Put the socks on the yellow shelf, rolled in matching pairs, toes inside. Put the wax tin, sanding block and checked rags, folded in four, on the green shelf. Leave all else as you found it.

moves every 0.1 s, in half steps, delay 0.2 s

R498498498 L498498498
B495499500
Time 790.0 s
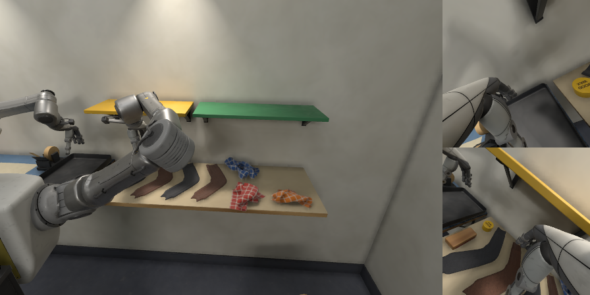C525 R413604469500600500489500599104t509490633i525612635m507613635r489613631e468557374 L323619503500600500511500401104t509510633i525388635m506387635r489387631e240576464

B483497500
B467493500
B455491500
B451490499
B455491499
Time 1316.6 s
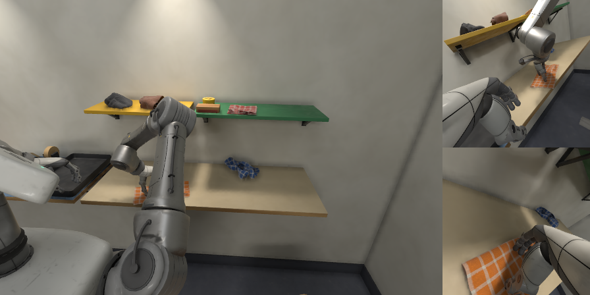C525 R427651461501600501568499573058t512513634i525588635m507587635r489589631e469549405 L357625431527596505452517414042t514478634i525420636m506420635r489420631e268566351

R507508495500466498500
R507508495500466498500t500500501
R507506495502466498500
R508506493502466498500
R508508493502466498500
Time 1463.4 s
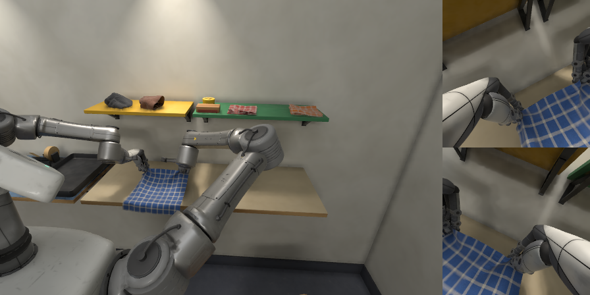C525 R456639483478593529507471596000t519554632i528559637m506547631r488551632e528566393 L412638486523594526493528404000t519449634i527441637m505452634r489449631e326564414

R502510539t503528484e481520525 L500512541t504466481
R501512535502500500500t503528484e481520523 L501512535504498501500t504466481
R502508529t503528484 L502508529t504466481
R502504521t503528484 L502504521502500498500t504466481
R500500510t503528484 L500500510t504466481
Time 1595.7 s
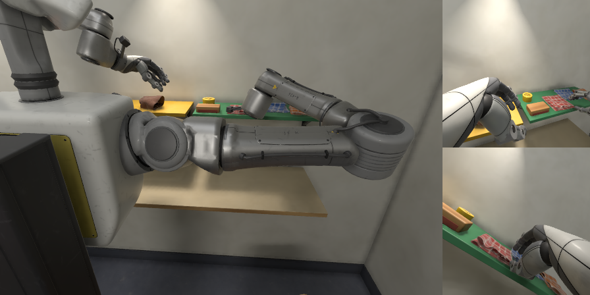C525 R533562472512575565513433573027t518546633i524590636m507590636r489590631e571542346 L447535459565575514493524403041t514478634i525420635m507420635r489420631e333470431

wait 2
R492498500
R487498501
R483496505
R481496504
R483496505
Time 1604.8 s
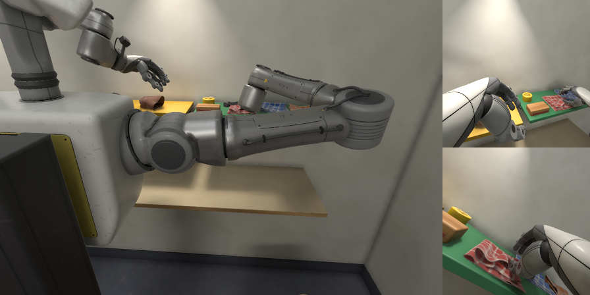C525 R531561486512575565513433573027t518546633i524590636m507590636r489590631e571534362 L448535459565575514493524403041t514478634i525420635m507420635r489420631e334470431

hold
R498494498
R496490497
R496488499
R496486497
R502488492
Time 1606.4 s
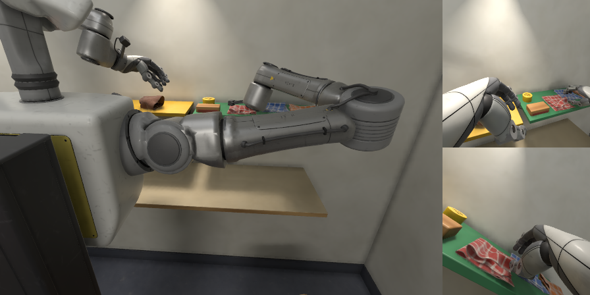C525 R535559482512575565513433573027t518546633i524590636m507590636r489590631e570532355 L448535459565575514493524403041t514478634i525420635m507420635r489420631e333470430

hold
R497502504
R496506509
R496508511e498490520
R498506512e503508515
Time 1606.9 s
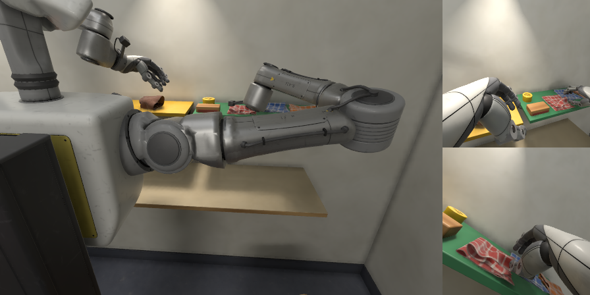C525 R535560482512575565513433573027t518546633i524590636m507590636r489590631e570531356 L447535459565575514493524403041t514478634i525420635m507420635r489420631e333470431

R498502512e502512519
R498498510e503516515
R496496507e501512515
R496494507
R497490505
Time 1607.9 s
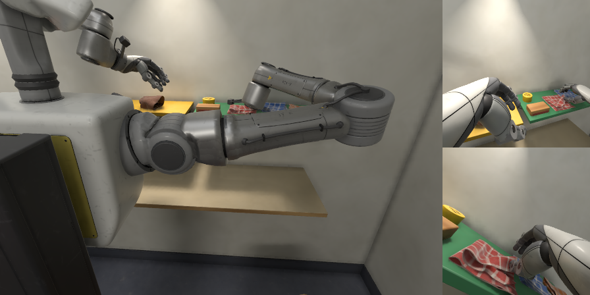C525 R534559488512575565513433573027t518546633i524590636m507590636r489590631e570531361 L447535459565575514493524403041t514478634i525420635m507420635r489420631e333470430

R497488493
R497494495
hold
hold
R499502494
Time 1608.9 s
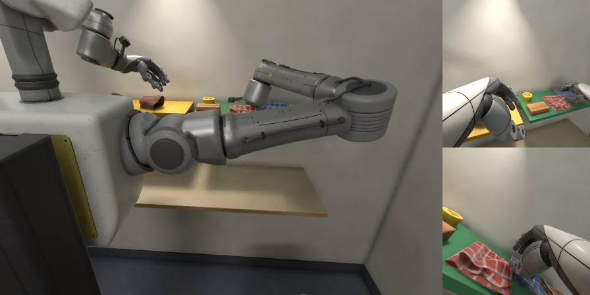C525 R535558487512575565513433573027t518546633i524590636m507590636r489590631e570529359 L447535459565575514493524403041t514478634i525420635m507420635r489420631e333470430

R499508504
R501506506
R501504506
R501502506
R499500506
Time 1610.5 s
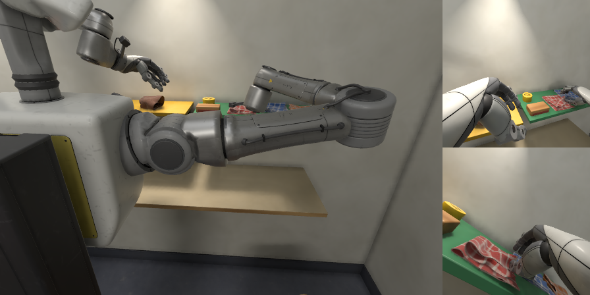C525 R535562486512575565513433573027t518546633i524590636m507590636r489590631e570532359 L447535459565575514493524403041t514478634i525420635m507420635r489420631e333470430

R497498495
hold
hold
hold
hold
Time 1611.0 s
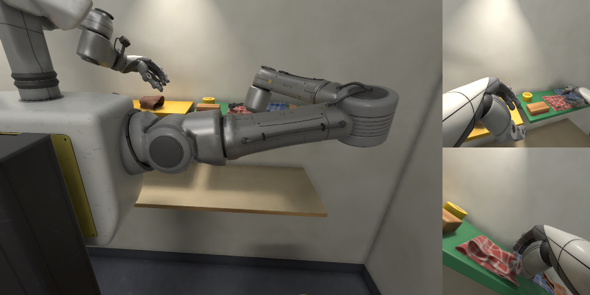C525 R535562485512575565513433573027t518546633i524590636m507590636r489590631e570531358 L447535459565575514493524403041t514478634i525420635m507420635r489420631e334470431

R499496496
hold
R497496495
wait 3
R501492496500498502500
R501486496499498504500
R503482495497498505500
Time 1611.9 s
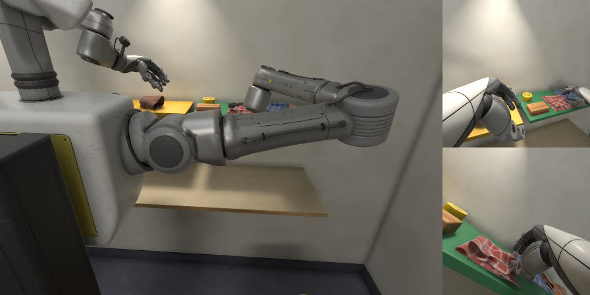C525 R535562485512575565513433573027t518546633i524590636m507590636r489590631e570531358 L447535459565575514493524403041t514478634i525420635m507420635r489420631e334470431

R503478495494498507500
R503476495494496511500
R503476496493496513500
R505480497493496515500
R506480499492494517500
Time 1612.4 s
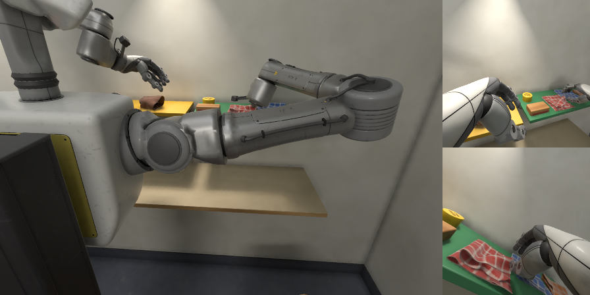C525 R536557485505578562516438577027t518546633i524590636m507590636r489590631e569527356 L447535459565575514493524403041t514478634i525420635m507420635r489420631e333470431

R508482500492492521500
R508482500489492524500
R508482500488492526500
R508482502490492529500
R508484502492494529500
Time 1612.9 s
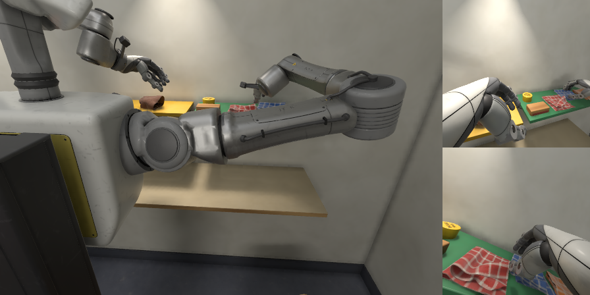C525 R538553485486583555522449583027t518546633i524590636m507590636r489590631e569525355 L448535459565575514493524403041t514478634i525420635m507420635r489420631e333470431

R508486502492496527500
R506490499493496523500
R502490498494498517500
hold
R497496495
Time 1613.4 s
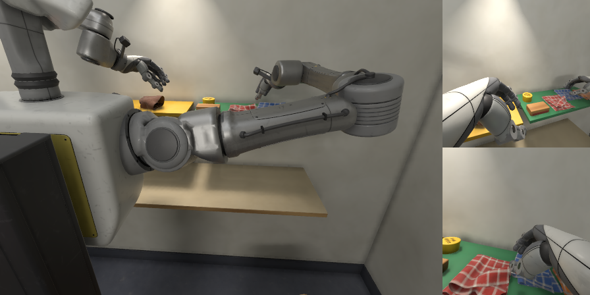C525 R540550486465581547528462588027t518546633i524590636m507590636r489590631e569525356 L447535459565575514493524403041t514478634i525420635m507420635r489420631e333470431

R497498495502500500500
hold
hold
hold
hold
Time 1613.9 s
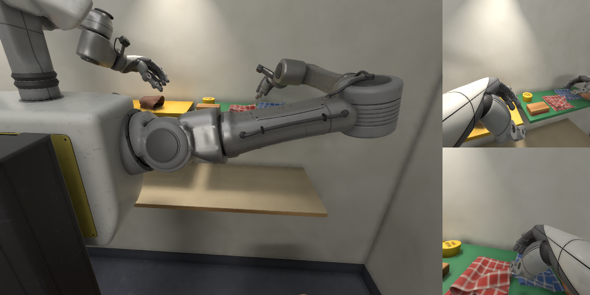C525 R540549486463580547529462588027t518546633i524590636m507590636r489590631e569526355 L447535459565575514493524403041t514478634i525420635m507420635r489420631e333470431

R495498497
hold
R495498495
hold
hold
hold
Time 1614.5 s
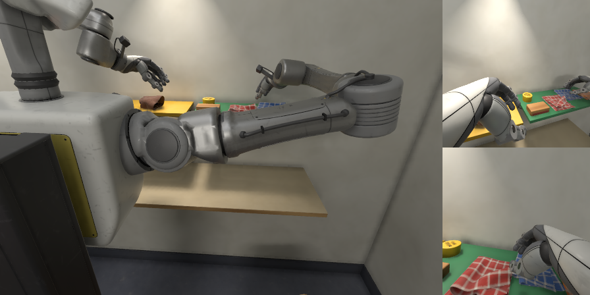C525 R539550486463580547529462588027t518546633i524590636m507590636r489590631e569526355 L447535459565575514493524403041t514478634i525420635m507420635r489420631e333470431

Rt497482501i500511499m500514500r500489500
Rt496479502r500491501
Rt494465504i500510500m500513500r500491501
Rt494465501i500505500r500491501
Rt495469499i500504501r500490500
Rt496473495i500504500r500490499
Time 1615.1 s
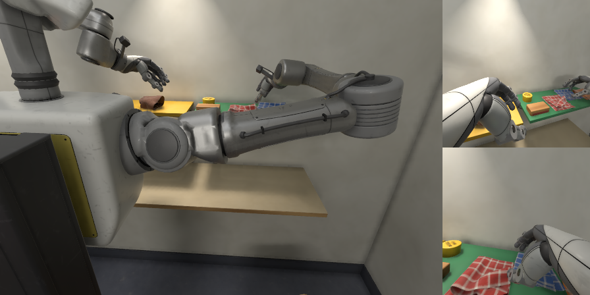C525 R539550486463580547529462588068t513519636i525602635m507604636r489580632e569526355 L447535459565575514493524403041t514478634i525420635m507420635r489420631e333470431

Rt497479495r500491499
hold
hold
R492498498497500504500
R486498499492502509500
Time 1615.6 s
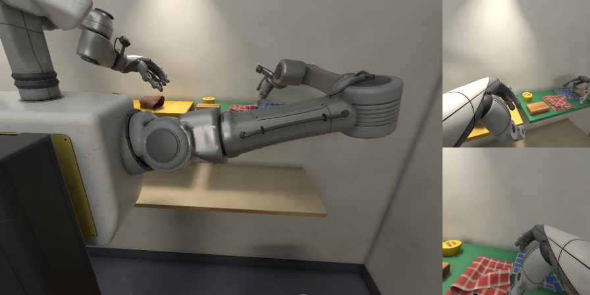C525 R539550486463580547529462588104t508482630i525606636m507605636r489566632e569526355 L447535459565575514493524403041t514478634i525420635m507420635r489420631e333470431

R482500500489502512500t500499500
R480502500489502514500
R477502501488504516500
R475502501488504516500
R475502501488504516500
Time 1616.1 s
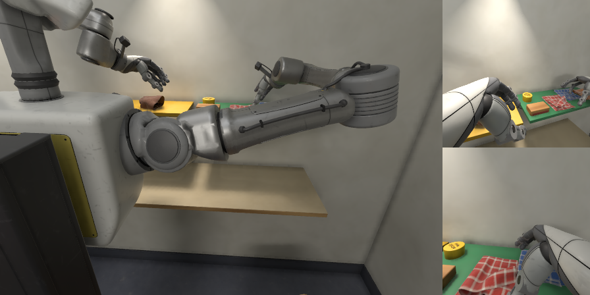C525 R536551486456580541534473590104t508481630i525606636m507605636r489566631e567519358 L447535459565575514493524403041t514478634i525420635m507420635r489420631e333470431

R477504501490504516500
R480504500493504513500
R484506499494504509500
R488506499497502505500
R492508500
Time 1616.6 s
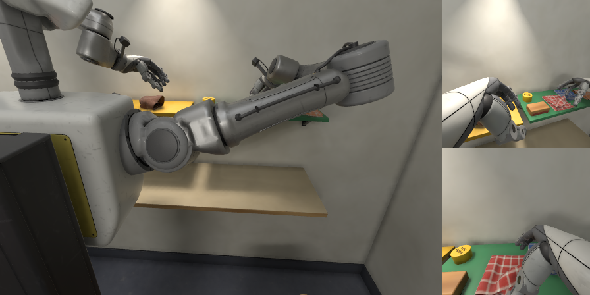C525 R530552488446577535540486591104t508481630i525606636m507605636r489566631e564511362 L447535459565575514493524403041t514478634i525420635m507420635r489420631e334470431

R494510501
R495510503
R497512505
R499510506
R498508508
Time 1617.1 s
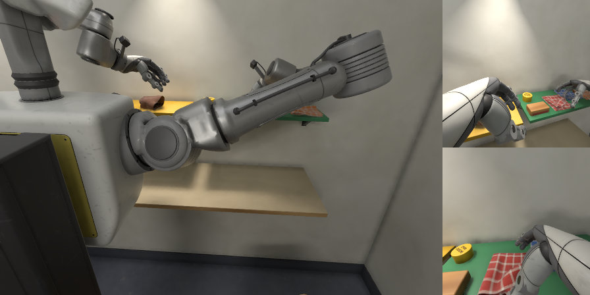C525 R529555489445576535540488591104t508481630i525606636m507605636r489566631e562508364 L448535459565575514493524403041t514478634i525420635m507420635r489420631e334470431

R498506508
R496506507
R497504505
Re500506508
hold
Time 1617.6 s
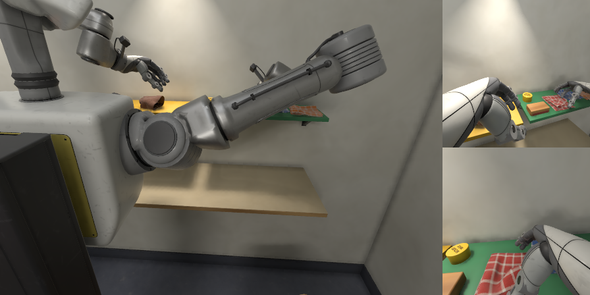C525 R529558492445576535540488591104t508481630i525606636m507605636r489566631e561506368 L447535459565575514493524403041t514478634i525420635m507420635r489420631e334470431

hold
hold
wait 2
R497498493
R496498489
R495496485
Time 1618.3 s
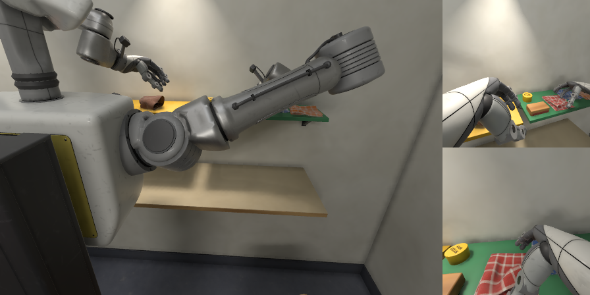C525 R529559493445576535541488591104t508481630i525606636m507605636r489566631e562508368 L447535459565575514493524403041t514478634i525420635m507420635r489420631e333470431

R495496483
R496496481
R496498481
R496496481
R496498479
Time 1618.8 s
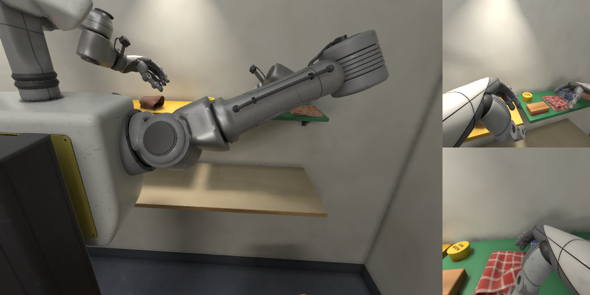C525 R529559490445576535541487590104t508481630i525606636m507605636r489566632e563510364 L447535459565575514493524403041t514478634i525420635m507420635r489420631e333470431

R494498478
R494498478
R494498480
R495498485
hold
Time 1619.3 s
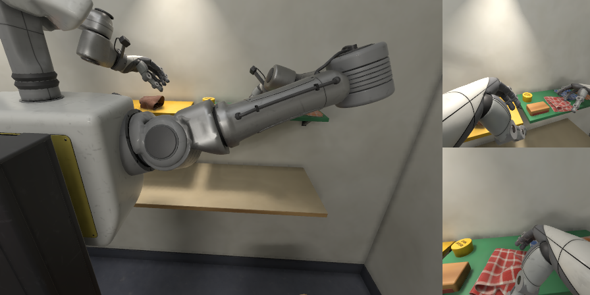C525 R529559485445576535541487590104t508481630i525606636m507605636r489566632e566515360 L447535459565575514493524403041t514478634i525420635m507420635r489420631e333470431

hold
hold
R495488495498500500500t502514504i500497500m500497500r500507500
R495478495498500498500t503518504i500494500m500494500
R496472497499502496500t503519503i500491500m500491500
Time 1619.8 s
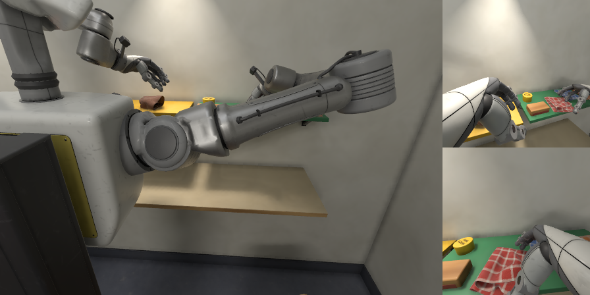C525 R529559485445576535541488591104t508482630i525606636m507605636r489566632e566516360 L447535459565575514493524403041t514478634i525420635m507420635r489420631e333470431

R496474497497502493500t502514501i500490500m500490500
R498480500494500491500t502511500i500489500m500489500
R500488502493500486500t502511500i500489500m500489500
R504490503490500481500t502511500i500489500m500489500
R505490503485500474500t502511500i500489499m500489499
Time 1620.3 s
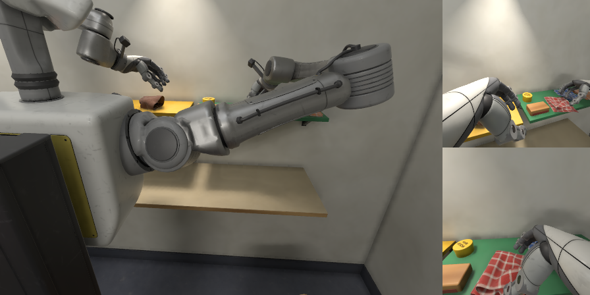C525 R529554485451581532540489591065t512508634i525590636m507590636r489573632e564511362 L447535459565575514493524403041t514478634i525420635m507420635r489420631e333470431

R507490506481498472500t502511500i500489499m500489499
R507492508482498470500t502511500i500489500
R507494506481498472500t502510500i500496500m500495500
R505494503483498472500t501503500i500497500m500496500
R502496502485498474500t500503500i500498500
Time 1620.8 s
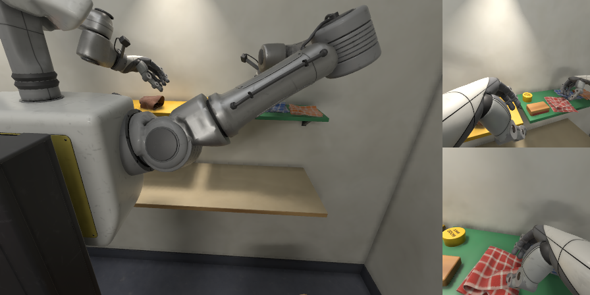C525 R533553487473595517537493593034t514525634i525574635m507575635r489573632e556496370 L447535459565575514493524403041t514478634i525420635m507420635r489420631e333470431

R498500502485498476500i500499500m499500500
R496502501484498478500t501513497i500493498m500498499
R496504501484498478500t500501500i500499500m500499500
R496504499487498483500t500505499i500498500
R498502500491498486500t500510497i499495499m500496499e482490525
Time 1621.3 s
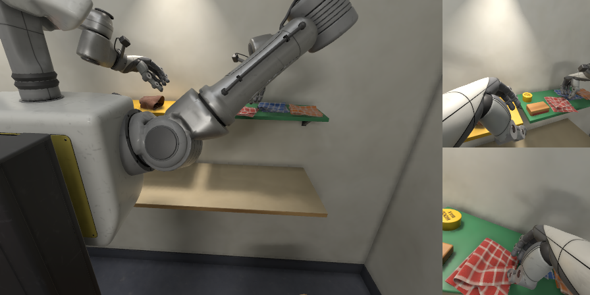C525 R534554487491600504534499594023t516532633i525570634m506573635r489573632e547487376 L447535459565575514493524403041t514478634i525420635m507420635r489420631e334470431

R498500498t499500500i500501500m500500501
R498498498498498498500t499495502i500503501
hold
Rm500501500
R496498497t500497500i500502500m500502500r500501500
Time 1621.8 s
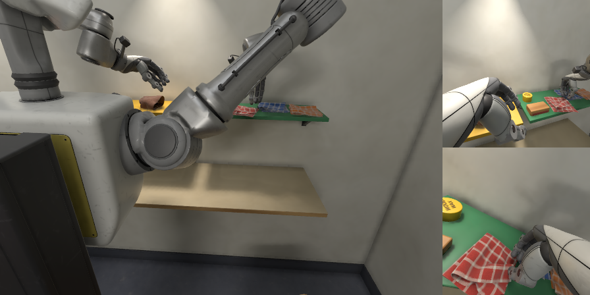C525 R534555487499600498533502595025t515531634i524572635m507572636r489573632e544484381 L448535459565575514493524403041t514478634i525420635m507420635r489420631e334470431

R492502498500500498500t499497500i500503500m500503500r500503500
R490506500499500496500m500503500e495502515
R487510503497498495500e496504520
R487514503497498495500e493504521
R487512503499498496500e494502519
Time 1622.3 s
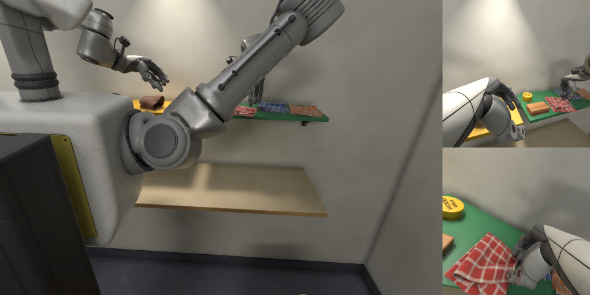C525 R533556488502600497532502595032t515527634i524575635m507575636r489575632e543485382 L447535459565575514493524403041t514478634i525420635m507420635r489420631e334470431

R489512504499498496500e496506518
R491510502e501508516
R494512501e503510513
R496510499
R496510499
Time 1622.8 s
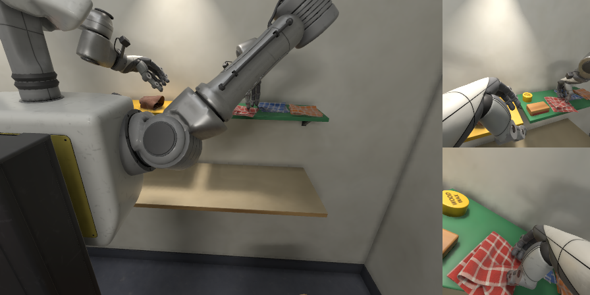C525 R531560489505600496531503595032t515527635i524575635m507575636r489576632e542486385 L447535459565575514493524403041t514478634i525420635m507420635r489420631e334470430

R496508499
R496506499
hold
hold
hold
